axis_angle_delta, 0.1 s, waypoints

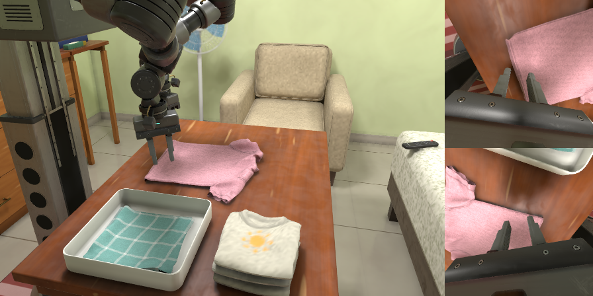R 349 -138 86, 9 1 -100, -88 -47 -9, 33. L 286 56 81, 9 0 -100, 88 -48 8, 33. Camera 677 -901 510, -19 88 -44, 98 21 0

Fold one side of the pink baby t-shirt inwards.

right position: 4.3 -1.1 0.0; rotation: -0.08 0.27 0.96 11.9
left position: 0.8 -3.9 0.0; rotation: 0.02 0.22 -0.98 14.5
